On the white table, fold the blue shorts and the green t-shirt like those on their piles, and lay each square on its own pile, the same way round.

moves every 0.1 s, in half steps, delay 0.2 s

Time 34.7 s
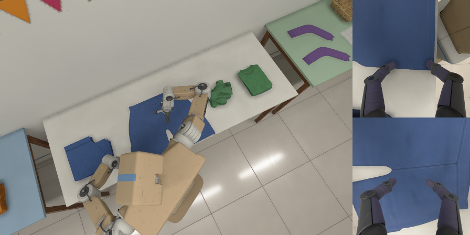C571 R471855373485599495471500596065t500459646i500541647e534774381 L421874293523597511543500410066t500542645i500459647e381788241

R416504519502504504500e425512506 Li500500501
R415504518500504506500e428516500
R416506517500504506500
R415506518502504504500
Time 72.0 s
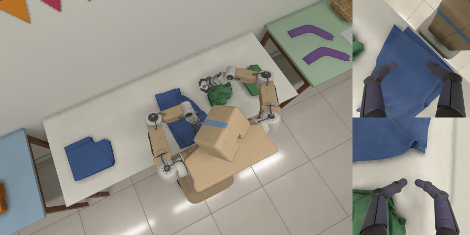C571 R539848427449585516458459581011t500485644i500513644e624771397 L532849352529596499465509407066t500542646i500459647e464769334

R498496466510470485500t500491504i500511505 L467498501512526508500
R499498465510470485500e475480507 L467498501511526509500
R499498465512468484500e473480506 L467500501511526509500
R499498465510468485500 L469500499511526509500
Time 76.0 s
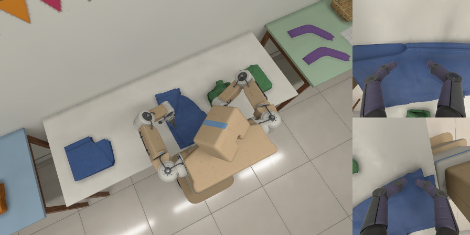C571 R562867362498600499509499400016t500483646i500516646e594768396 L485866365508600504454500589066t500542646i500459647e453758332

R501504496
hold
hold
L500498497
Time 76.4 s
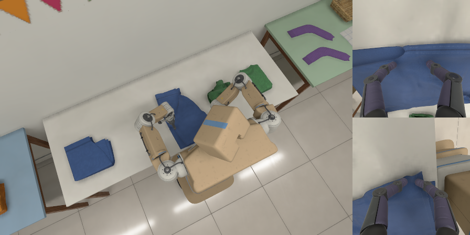C571 R563871362500600500519500402016t500483646i500516646e592771395 L485870365508600503457500590066t500542646i500459647e454762331

hold
R502498501
hold
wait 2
R498502499 L501502498
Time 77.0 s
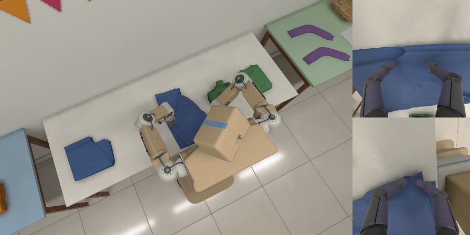C571 R563871362500600500519500402016t500483646i500516646e592771395 L485870365508600503457500590066t500542646i500459647e453763331

R497506497 L503508500
R495508496 L506510500
R495508496 L504510498
hold
L501500498
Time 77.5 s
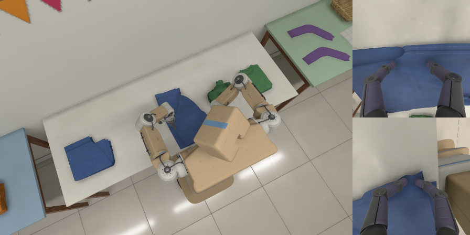C571 R562873362500600500519500402016t500483646i500516646e591772394 L485871366508600503457500590066t500542646i500459647e454764332

R501498498
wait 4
Ri500500501 L501496498
hold
hold
hold
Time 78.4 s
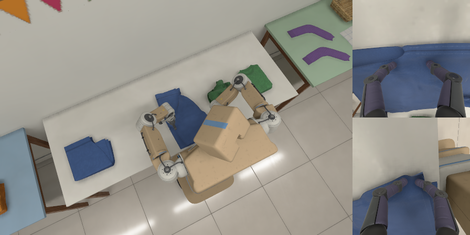C571 R562874362500600500519500402016t500483646i500516647e591773394 L486872366508600503457500590066t500542646i500459647e455765332

hold
L501498498
R501500498 L501500498
hold
L500500497
Ri500501500 L501500498
L501500498
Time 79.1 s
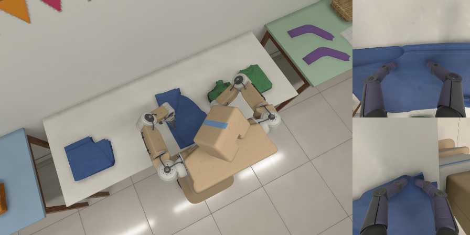C571 R562874362500600500519500402015t500483646i500516647e591773394 L486873366508600503457500590066t500542646i500459647e455765332

L501500498
R500500497 L500500497
L500500497
R501500498 L501500498
L501500498
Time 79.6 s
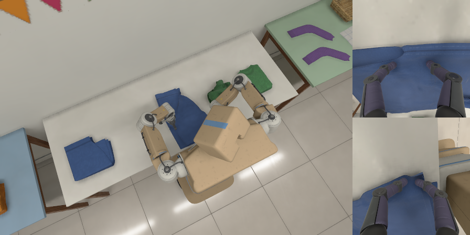C571 R562874362500600500519500402016t500483646i500516646e591773394 L486873366508600503457500590066t500542646i500459647e455765332

hold
Lt500500499
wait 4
Lt500500501
hold
Ri500501501
hold
hold
R501500496
R502500491 Li500501500
R503500487
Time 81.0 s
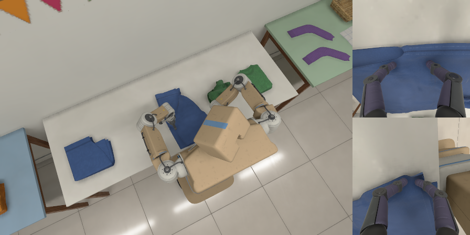C571 R562874362500600500519500402016t500483646i500516647e591773394 L486873366508600503457500590066t500541646i500459646e455766332

R502500486i500503501
R503500487 Li500501501
R503500487
R502500486i500504501
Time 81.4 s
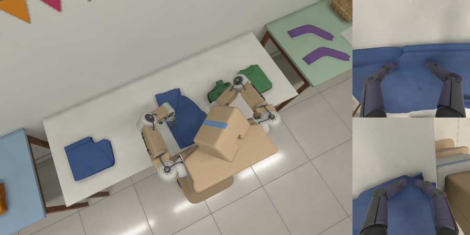C571 R562874360500600500519500402015t500483646i500515646e590774394 L486873366508600503457500590066t500541646i500459646e455766332

R503500484
R503500484
R502500486t500501500i500504501
R503500487
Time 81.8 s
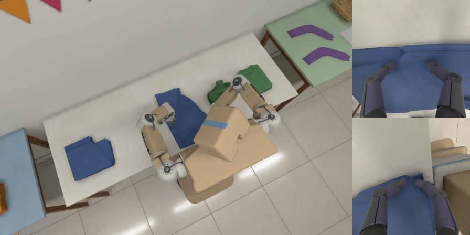C571 R562874357500600500519500402016t500483646i500515646e590774393 L486873366508600503457500590066t500541646i500459647e455766332

R505500486 Li500501500
R503500484i500504501
R503500484
R503500487
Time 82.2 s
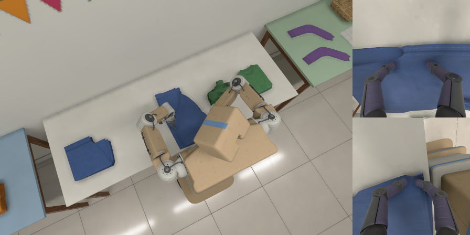C571 R563874355500600500519500402016t500483646i500516646e589775392 L486873366508600503457500590066t500541646i500459647e455766332

hold
Li500500499
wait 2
R501486498i500503502
R503472497
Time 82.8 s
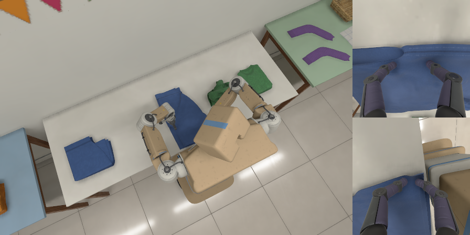C571 R563874354500600500519500402016t500483646i500516646e588776392 L486873366508600503457500590066t500541646i500459646e455766332

R500466497i500500501
R497468500t500494500i500503499 Li500501501
R483474517499496502500t500482500i500515499
R467482535497490503500t500475500i500522499
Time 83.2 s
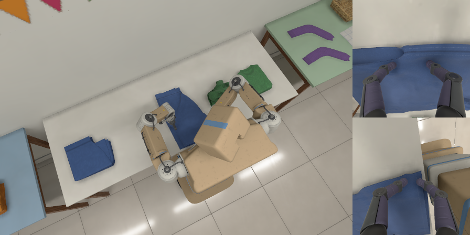C571 R563869354500600500519500402018t500484646i500519648e587773393 L486873366508600504457500590066t500541646i500459646e455766332

R459486544499488504500
R460486545500488503500
R459484544500490503500
R458484545499490504500
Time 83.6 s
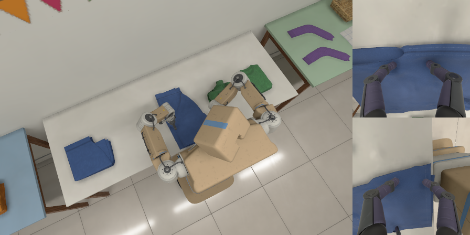C571 R557865360498600499524500403058t500462646i500536647e589768395 L486873366508600503457500590066t500541646i500459647e455766332

R459486544499488504500
R460488542499488504500
R465496536499492504500
R468504533500494503500e486496495 Lt500501499
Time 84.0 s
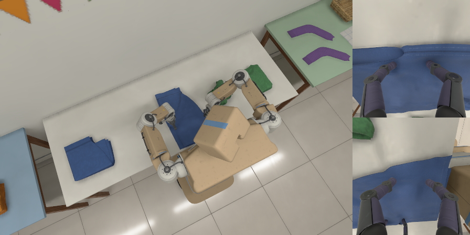C571 R548863370496600498532499405065t500458646i500540647e589764395 L486873366508600503457500590066t500541646i500459647e455766332

R474508530500494503500e486496495
R474508530500494503500
R471508530500494503500 Lt500501500
R472510529500494503500
